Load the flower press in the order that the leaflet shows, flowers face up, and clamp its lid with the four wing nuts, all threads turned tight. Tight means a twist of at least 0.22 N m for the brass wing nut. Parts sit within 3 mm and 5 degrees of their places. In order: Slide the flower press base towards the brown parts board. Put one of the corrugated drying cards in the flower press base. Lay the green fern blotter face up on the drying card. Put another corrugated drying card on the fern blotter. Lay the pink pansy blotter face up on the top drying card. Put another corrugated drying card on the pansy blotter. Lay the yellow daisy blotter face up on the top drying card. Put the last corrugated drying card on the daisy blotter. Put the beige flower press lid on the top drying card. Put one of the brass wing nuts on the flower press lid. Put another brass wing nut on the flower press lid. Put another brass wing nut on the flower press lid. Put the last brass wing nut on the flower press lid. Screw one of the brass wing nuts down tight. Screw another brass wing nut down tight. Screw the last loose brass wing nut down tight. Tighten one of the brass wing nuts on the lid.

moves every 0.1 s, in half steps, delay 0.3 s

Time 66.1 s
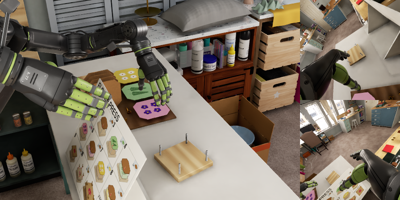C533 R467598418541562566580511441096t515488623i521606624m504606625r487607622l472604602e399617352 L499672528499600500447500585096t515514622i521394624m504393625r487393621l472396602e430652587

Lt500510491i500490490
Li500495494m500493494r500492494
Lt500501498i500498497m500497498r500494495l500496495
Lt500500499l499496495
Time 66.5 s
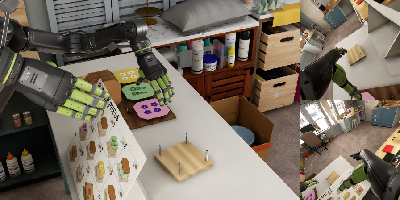C533 R467598418541562566580511441096t515488623i521606624m504606625r487607622l472604602e399617352 L499672528499600500447500585096t515535609i521372610m504373610r487375609l470380590e430652587

L501500497
L506506487
L516514471
L525524456
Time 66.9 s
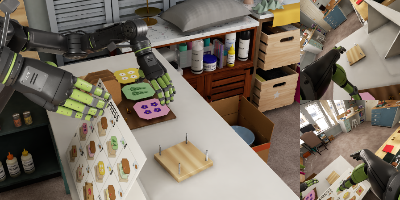C533 R467598418541562566580511441096t515488623i521606624m504606625r487607622l472604602e400617352 L499672528499600500447500585096t515536606i521370607m504370608r487369605l470377586e430652586

L535534442501500497500
L544538430
L548542423
L547544421
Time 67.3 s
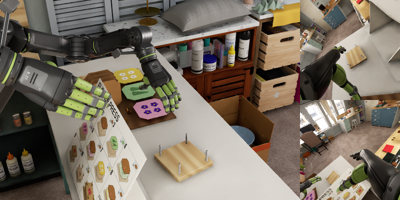C533 R467598418541563566580511441096t515488623i521606624m504606625r487607622l472604602e400617352 L505677519499600500447500585096t515536606i521370607m504370608r487369604l470376585e435654579

L545544426
L541548433
L535550446
L525550462501502496500
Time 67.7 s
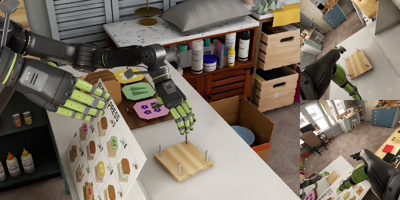C533 R467598418541562566580511441096t515488623i521606624m504606625r487607622l472604602e400617352 L516688500499600500447499585096t515536606i521370607m504370608r487369604l470376585e443656563

L513542481
L504532494499500498500
L501518502
hold
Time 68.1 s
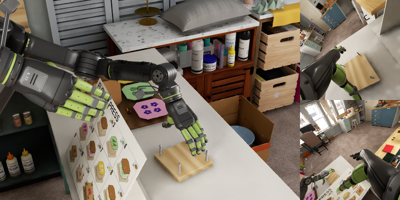C533 R467598418541562566580511441096t515488623i521606624m504606625r487607622l472604602e400617352 L521699492500600501448500585096t515536606i521370607m504370608r487369604l470376585e446657552

hold
hold
L496498501
L498508501
L499520503
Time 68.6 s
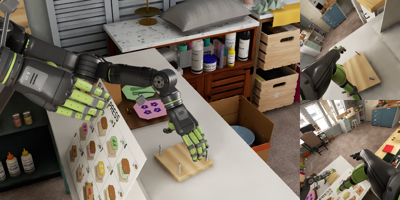C533 R467598418541562566580511441096t515488623i521606624m504606625r487607622l472604602e399617352 L522700492500600500447500585096t515536606i521370607m504370608r487369604l470376585e445657551

L499536503
L501548502497500499500
L501550502
L499542503
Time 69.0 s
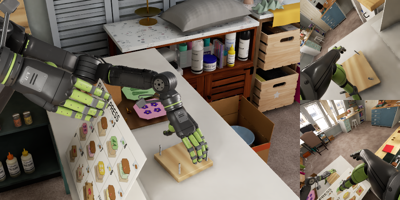C533 R467598418541562566580511441096t515488623i521606624m504606625r487607622l472604602e399617352 L522706492500600500447500585096t515536606i521370607m504370608r487369604l470376585e445659550

L498530501
L499522503
L499512503
L499506503
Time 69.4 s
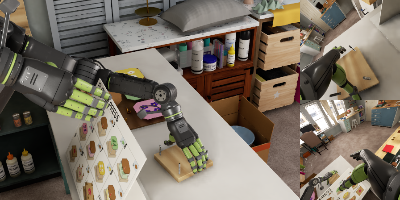C533 R467598418541562566580511441096t515488623i521606624m504606625r487607622l472604602e400617352 L522715492500600499447501585096t515536606i521370607m504370608r487369604l470376585e444661547

L496502501500502500500
hold
hold
hold
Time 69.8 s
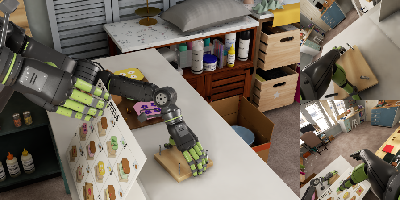C533 R467598418541562566580511441096t515488623i521606624m504606625r487607622l472604602e400617352 L522716492501600499448501585096t515537606i521370607m504370608r487369604l470376585e444661546

L499504503i500512510m500512510r500512510l502505506
L499504503497500499500t500497502i500502501m500501500r500506505l501503504
L499504503t500495504i500501500m500500499r500504503l501502502
hold
hold
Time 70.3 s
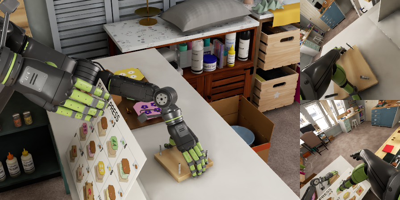C533 R467598418541562566580511441096t515488623i521606624m504606625r487607622l472604602e400617352 L522717492500600499448501585096t515537606i521375612m504376614r487376611l471380590e444661546

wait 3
L497504503
L498504507500500500500
L498504507
L497504505
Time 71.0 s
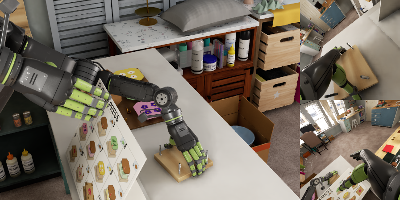C533 R467598418541562566580511441096t515488623i521606624m504606625r487607622l472604602e400617352 L522717492500600499448501585096t515536607i521373609m504372610r487375610l471380589e444661546

hold
L499498503500500500500
hold
Lt499496503i500502501m500501501l500501501
hold
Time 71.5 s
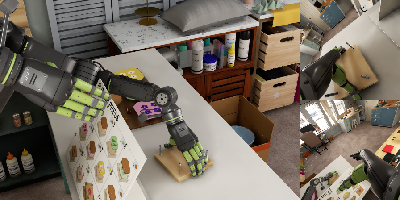C533 R467598418541562566580511441096t515488623i521606624m504606625r487607622l472604602e400617352 L522717493500600501448499585096t516535608i521373609m504372610r487375609l471380589e444661546

Lt499496503
hold
L499500504
L498500507
L498500513
L499500522r500502501
L500500532t499498501
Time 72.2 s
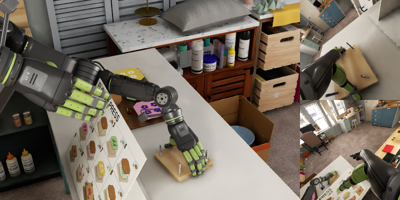C533 R467598418541562566580511441096t515488623i521606624m504606625r487607622l472604602e400617352 L522717493499600501448499585096t516534609i521373609m504373611r487374609l471381590e444661546

L499500540
L498500549t499497502i500503503m500501501l501501501
L498500556498502501500
L499500559
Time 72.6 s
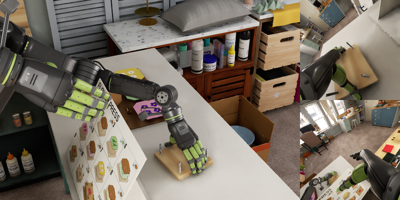C533 R467598418541562566580511441096t515488623i521606624m504606625r487607622l472604602e400617352 L523717498500600501448499585096t516534609i521373609m504373611r487374609l471381590e444661549

L500500561t498497502i500505503m500502501l500501501
L500500563499502498500
L500500563
L500502561
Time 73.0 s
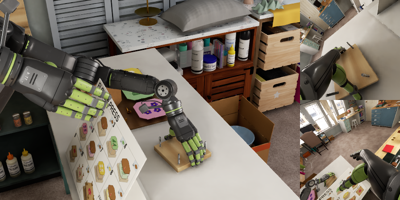C533 R467598418541562566580511441096t515488623i521606624m504606625r487607622l472604602e400617352 L523717507499600501448499586096t516533610i521372610m504373611r487374609l471382591e442661555

L498502558500502500500
L498500549
L499500540
L499502528
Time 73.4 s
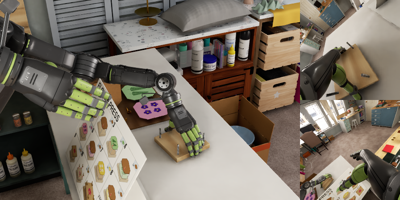C533 R467598418541562566580511441096t515488623i521606624m504606625r487607622l472604602e400617352 L523717520500600501449499586096t516533610i521373610m504374612r487374609l471382591e441660560

L498502520
Lr500503502
hold
hold
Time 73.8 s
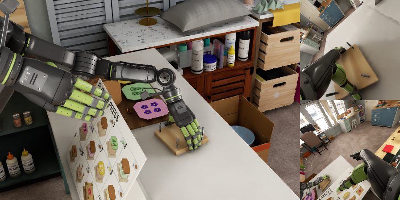C533 R467598418541562566580511441096t515488623i521606624m504606625r487607622l472604602e400617352 L523717525500600501450499587096t516533610i521373610m504374612r488374609l471382591e441660561

L499498503
hold
hold
hold
L498498501
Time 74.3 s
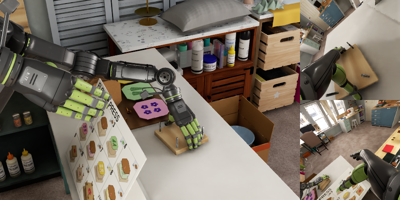C533 R467598418541562566580511441096t515488623i521606624m504606625r487607622l472604602e400617352 L523717525500600501450499587096t515533610i521374610m504374612r488375610l471382591e441660561

hold
Lt500497501i499504502r500503502
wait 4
Lt501497503i499502501r500503502
hold
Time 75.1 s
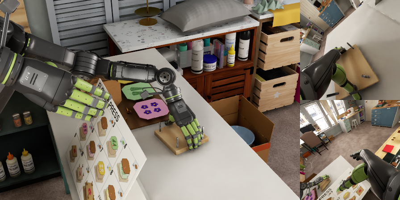C533 R467598418541562566580511441096t515488623i521606624m504606625r487607622l472604602e399617352 L523716525500600501450499587096t516533609i521375610m504375612r488376611l471382591e441660561

L497500505t500499501i500501501r500501501
L497502510t500500499i501500500r500500499
L497502510t499501498i500498498m500498498r500498498l499498498
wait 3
L499496503
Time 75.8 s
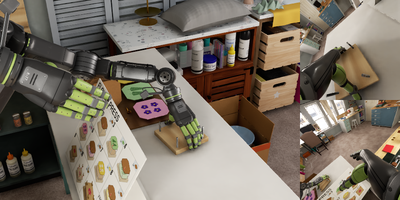C533 R467598418541562566580511441096t515488623i521606624m504606625r487607622l472604602e399617352 L523717525500600501450499587096t515535607i521372608m504373610r488373609l471381590e441660562

L499492503
L499482503i500502501
L498468501
L496450501i500501501
L496432501498500501500i500499500m500498499r500496496l499496495
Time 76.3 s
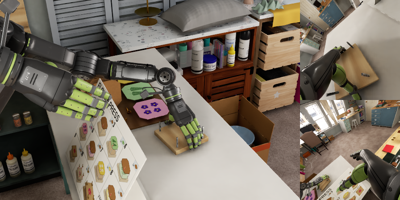C533 R467598418541562566580511441096t515488623i521606624m504606625r487607622l472604602e399617352 L523716526500600501450499587096t515535607i521372608m504372610r488373608l470380589e441659562

L498420501t500501499i500498498m500497498l499495494
L500418500i500498498
L499432498t500502499
L498454501
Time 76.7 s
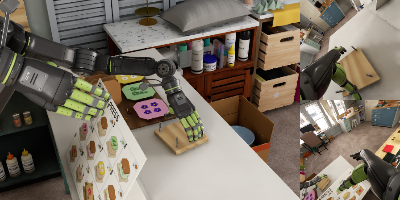C533 R467598418541562566580511441096t515488623i521606624m504606625r487607622l472604602e399617352 L523704526500600501450500587096t515535607i521372609m504372609r488371607l470378587e441657566

L496474501i500499500
L496488501
hold
hold
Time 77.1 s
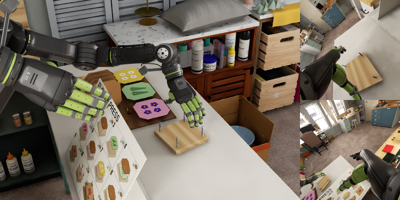C533 R467598418541562566580511441096t515488623i521606624m504606625r487607622l472604602e399617352 L523692526500600501450499587096t515536606i521371607m504370608r487369605l469375584e442653568

hold
B501500506
B505501521
B509501539
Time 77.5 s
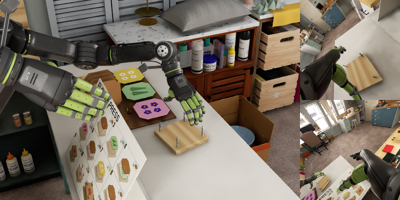C533 R467598418541562566580511441096t515488623i521606624m504606625r487607622l472604602e399617352 L523691526500600500450499587096t515537606i521370607m504370608r487369605l469375584e442653568

B512501552
B513502555
B511502549
B508501534
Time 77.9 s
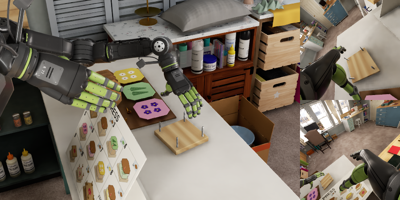C533 R476598429534562570585511449096t515488623i521606624m504606625r487607622l472604602e416617356 L521691542500600501442499581096t515537606i521370607m504370608r488369605l469375584e437653575

B503500516
hold
hold
hold
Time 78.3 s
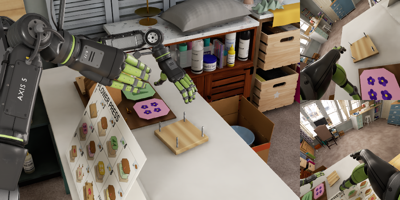C533 R486598442526563573590511458096t515488623i521606624m504606625r487607622l472604602e432617363 L518692559500600500433500574096t515537606i521370607m504370608r488369605l469375584e430653583

hold
hold
hold
hold
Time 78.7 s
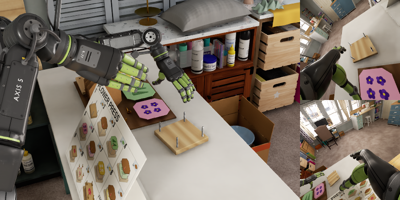C533 R485598441527562573590511458096t515488623i521606624m504606625r487607622l472604602e432617362 L518692558500600500433499575096t515537606i521370607m504370608r488369605l469375584e430653582

hold
hold
L491492505496498501500t500496504i500504504m500504504r500504503l501502503
L484486514492494503500t500497502i500502501m500501500
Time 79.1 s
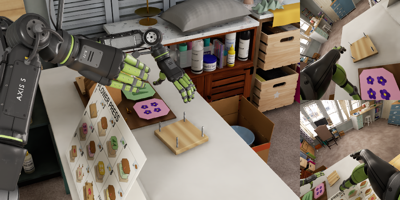C533 R485598441527562573590511458096t515488623i521606624m504606625r487607622l472604602e432617362 L518691558500600500433499575096t515537606i521370607m504370608r488369605l469375584e430653583

L470476525488488502500t500497503i500503503m500503503
L457466536482484504500t500499500i500502501m500501500
L445456544476480504500t500499501i500501501m500502502
L439450550472478505500t500499501i500502501m500501500
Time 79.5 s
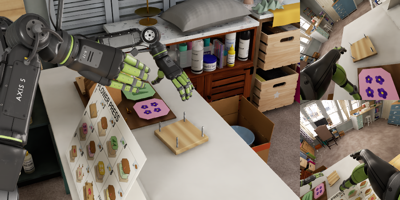C533 R485598441527562573590511458096t515488623i521606624m504606625r487607622l472604602e432617362 L513688561498600494429503570096t515533609i521373610m504372610r488373607l470377586e426654586

L436450553471476508500t500500501i500499500m500500501
L438452553471476508500i500499500
L437460551471478508500i500499500
L436470549471478508500i500501500
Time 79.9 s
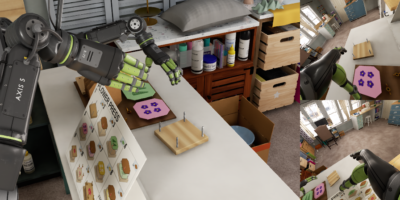C533 R485598441527562573590511458096t515488623i521606624m504606625r487607622l472604602e432617362 L502679570497597476419512558096t515532610i521374611m504373611r488373607l470378587e414656596

L437484551471476508500i500501500
L435492552471476508500
L435498552471478508500
L436500549473478507500
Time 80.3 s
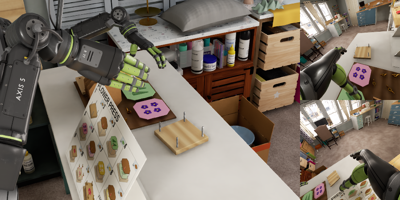C533 R485598441527562573590511458096t515488623i521606624m504606625r487607622l472604602e432617363 L489672581498590456410518539096t515533610i521374610m504373612r488373607l470378587e398657604

L436502549473476507500
L436502549471476508500
L436502549471478508500
L436504547473478507500
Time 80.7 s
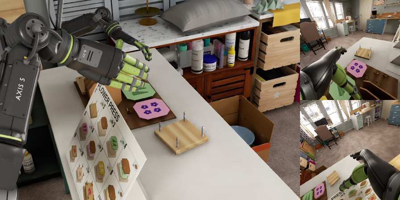C533 R485598442527562573590511458096t515488623i521606624m504606625r487607622l472604602e432617363 L475672591504578438404519519096t515533610i521374610m504373612r488373607l470378587e381657607

L436508547473478507500
L436512547471478508500
L436514547471478508500
L436518547473478507500
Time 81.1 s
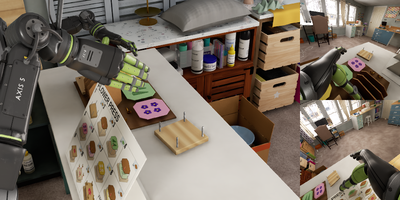C533 R485598442527562573590511458096t515488623i521606624m504606625r487607622l472604602e432617363 L460673603514562423401515495096t515533610i521374610m504373612r488373607l470378587e367659606

L436520547473478507500
L437522545470478506500
L447524531470480504500
L462532513471486501500
